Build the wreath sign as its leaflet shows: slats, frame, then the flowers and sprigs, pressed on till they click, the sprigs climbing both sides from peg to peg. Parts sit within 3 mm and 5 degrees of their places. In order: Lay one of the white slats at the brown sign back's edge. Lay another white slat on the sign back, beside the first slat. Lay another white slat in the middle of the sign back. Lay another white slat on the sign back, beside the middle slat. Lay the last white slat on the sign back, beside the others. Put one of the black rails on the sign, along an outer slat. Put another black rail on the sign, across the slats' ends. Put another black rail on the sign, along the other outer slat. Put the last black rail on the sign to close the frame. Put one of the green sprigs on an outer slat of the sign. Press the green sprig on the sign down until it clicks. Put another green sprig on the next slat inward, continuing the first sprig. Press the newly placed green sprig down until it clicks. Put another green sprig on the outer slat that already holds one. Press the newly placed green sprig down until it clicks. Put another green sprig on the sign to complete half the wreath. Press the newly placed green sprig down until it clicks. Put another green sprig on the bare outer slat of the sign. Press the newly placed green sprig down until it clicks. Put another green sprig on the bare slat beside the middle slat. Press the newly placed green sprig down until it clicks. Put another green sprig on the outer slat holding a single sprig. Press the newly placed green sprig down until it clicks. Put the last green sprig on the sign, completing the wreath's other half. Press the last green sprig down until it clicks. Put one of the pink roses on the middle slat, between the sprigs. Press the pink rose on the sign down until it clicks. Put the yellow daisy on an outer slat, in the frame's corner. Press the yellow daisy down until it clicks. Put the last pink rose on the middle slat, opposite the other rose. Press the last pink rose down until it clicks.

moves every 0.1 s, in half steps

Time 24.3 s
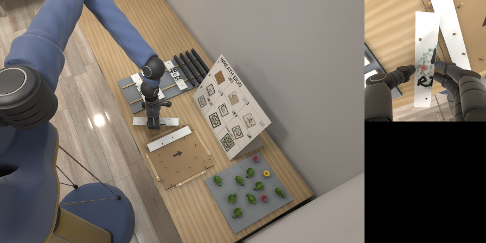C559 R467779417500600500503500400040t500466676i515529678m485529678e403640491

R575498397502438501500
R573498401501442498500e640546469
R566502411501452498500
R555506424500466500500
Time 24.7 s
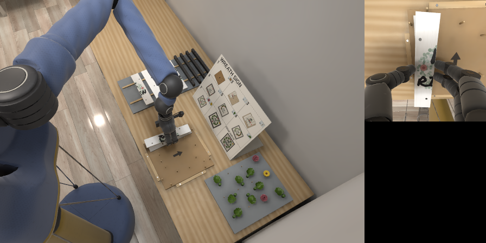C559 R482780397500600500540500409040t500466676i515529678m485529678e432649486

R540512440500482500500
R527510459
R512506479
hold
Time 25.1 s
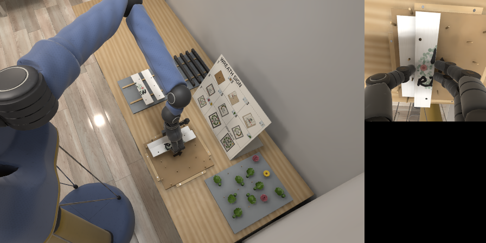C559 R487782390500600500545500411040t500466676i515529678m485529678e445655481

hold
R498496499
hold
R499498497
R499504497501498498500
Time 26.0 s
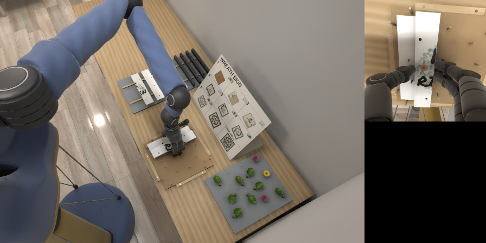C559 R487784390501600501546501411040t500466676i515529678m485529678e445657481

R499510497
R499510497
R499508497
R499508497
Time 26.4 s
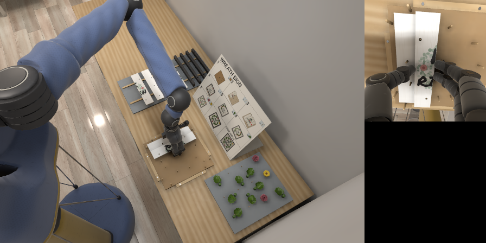C559 R487787390501600501546501411040t500467676i515529678m485529678e445659480

R499498497
R499496497
hold
hold
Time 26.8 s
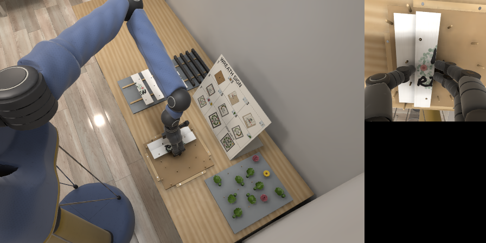C559 R487787390501600502546501411040t500467676i515529678m485529678e445659480

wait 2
Rt500511497i500492498m500491498
Rt500504499i500497499m500497499
Rt500499500i500501500m500501500
Rt500498500i500502500m500502500
Rt500498500i500502500m500502500
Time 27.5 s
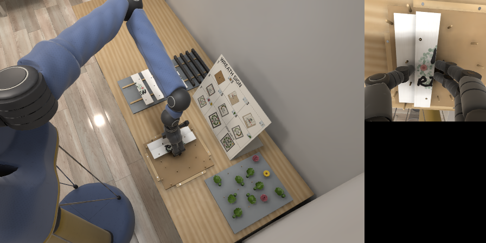C559 R487787390501600501546501411044t500465676i515531678m485531678e445659480

hold
hold
hold
R498494499
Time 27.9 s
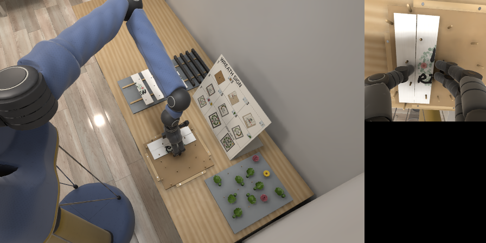C559 R487786390501600501546500411046t500464676i515532678m485532678e445659480

R498472499
R498450506500504500500t500501500i500502500m500502500
R500442536500518500500m500503500
R499450574500532500500t500500501i500502500
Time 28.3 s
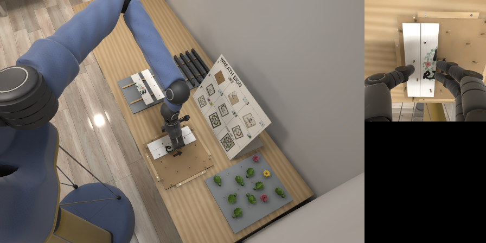C559 R488777396502600501538501408047t500464676i515534678m485534678e443652483

R500468606500544500500
R501486623499552502500
R503498630499556502500i500501500
R505498629500556500500e419450518
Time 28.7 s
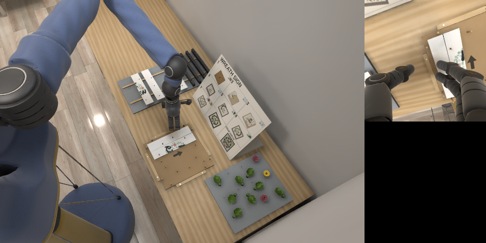C559 R488775422500600500501500400049t500464677i515535678m485535678e423639489

R506498627500556500500
R505498629500556500500
R503498630501556498500
R501496630501554498500e461462503
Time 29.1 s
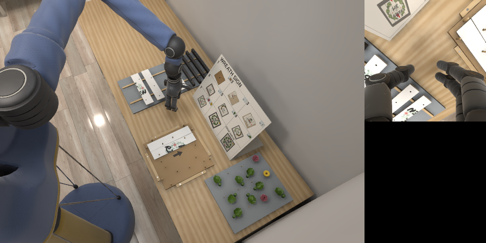C559 R489775449500600500462500408049t500464677i515535678m485535678e409630491

R501496630500554500500e478458501
R503498628502556501500
R504498627503556499500
R501498621501554498500
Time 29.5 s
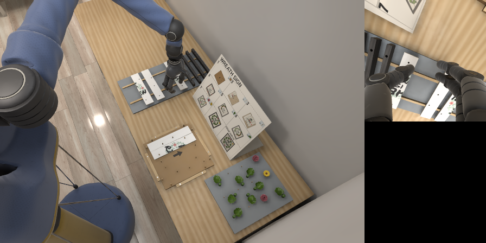C559 R490776477500600500428500430049t500464677i515535678m485535678e406621491

R501496611501548498500e514478496
R500496596500540500500
R501496575502532501500
R501494556503524499500
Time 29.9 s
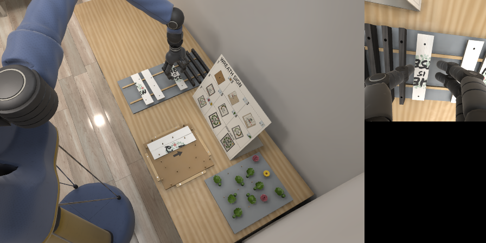C559 R491775496499600500412499453049t500464677i515535678m485535678e408616490

R501496528501514498500
hold
R496496499
hold
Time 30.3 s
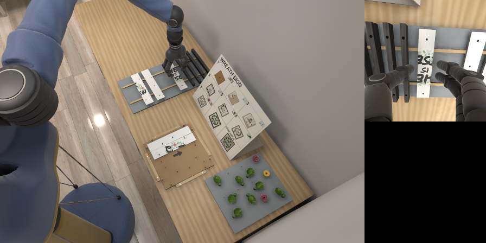C559 R491775499500600500410500456049t500464677i515535678m485535678e408616490

hold
hold
R499516496
R499536496499500502500
R499548496
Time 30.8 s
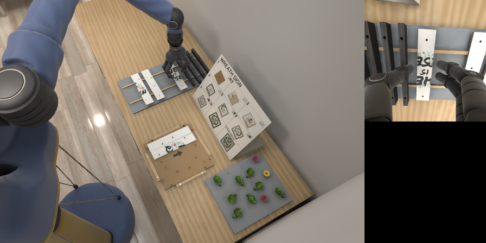C559 R491779498500600499410499456049t500464677i515535678m485535678e410619491

R499546497
R499536497
R499522497e504540501
R498510495e497534501
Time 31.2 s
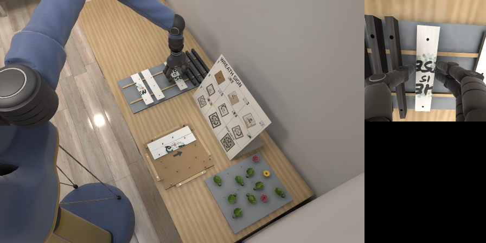C559 R491788498499600499410499456049t500464677i515535678m485535678e411626491

R497502497
hold
hold
Rt500504500i500496500m500496500
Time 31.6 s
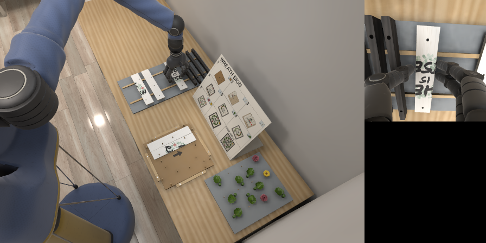C559 R491788498500600500410500456048t500464676i515535678m485535678e410628491

Rt500505500m500495500
Ri500496500
Rt500505500i500496500m500495500
Rt500501500i500496500m500501500
Rt500503499i500499500m500498500
Rt500510497i500495498m500494498
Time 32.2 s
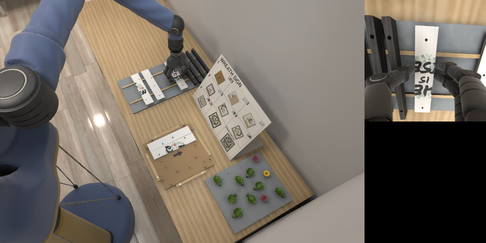C559 R491788498500600500410500456044t500465677i515531678m485531678e409628491

Rt500516495i500491497m500489497
Rt500517495i500489497m500488497
hold
hold
R495492496
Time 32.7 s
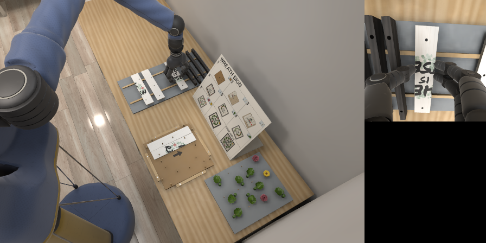C559 R491788498500600500410500456040t500467676i515530677m485530678e410628491

R497482497
R498462499
R497446490500502500500
R495450454500518500500
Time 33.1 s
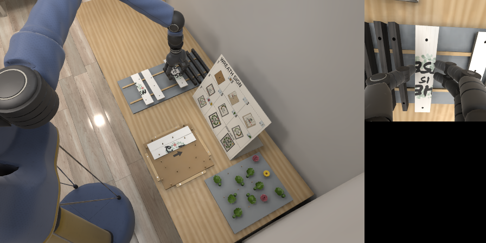C559 R491780497500600500409499458040t500467676i515530677m485530678e408623491

R495466411500534500500
R498484380500546500500
R495494371500550500500e543484494
R494496368498552499500
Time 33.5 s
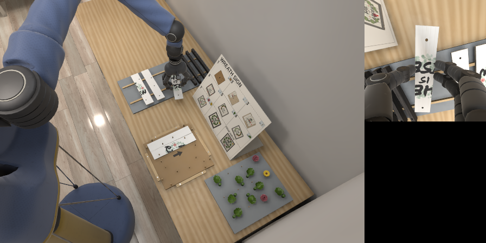C559 R490778472500600501401500490040t500467676i515530677m485530678e412616490

R494496368498552499500
R494498368497550501500
R494496366499552502500
R494496368500552500500e573506486
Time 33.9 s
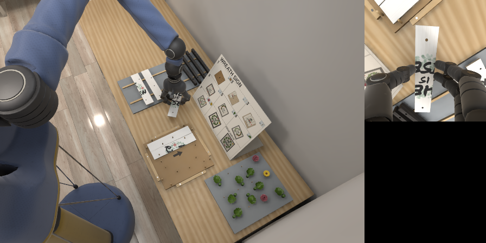C559 R489778445499600501404499528040t500467676i515530677m485530678e423615488

R494496368498550499500e578506483
R494496368498550499500
R494496368498552499500
R494498366498552499500
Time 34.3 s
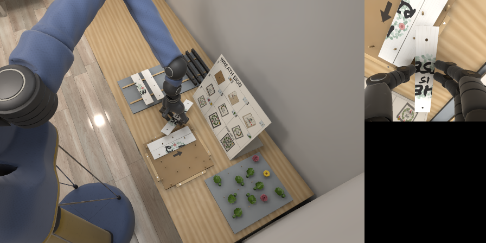C559 R488778417500600500421500561040t500467676i515530677m485530678e440616484

R496498369497550501500
R495498371499550502500
R494498375500548500500
R495504388500538500500
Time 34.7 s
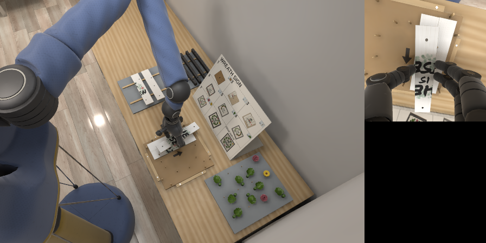C559 R488778391500600500447500585040t500467676i515530677m485530678e463623475

R495510407500526500500e590538449
R495516430e568536458
R497516450498504499500e546532472
R496510475e524522487
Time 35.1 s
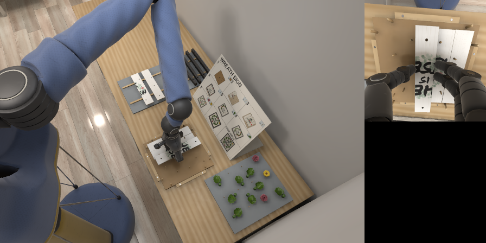C559 R487782378500600500454500589040t500467676i515530677m485530678e478630466

R497500490e505506498
R498496499500500500500e501500503
Re501508504
hold
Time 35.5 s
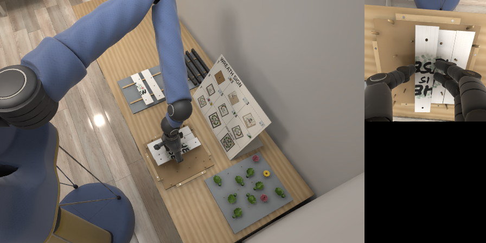C559 R487782378500600500455500589040t500467676i515530677m485530678e479630465

hold
R499498497
R497502497
R496506499502502501500
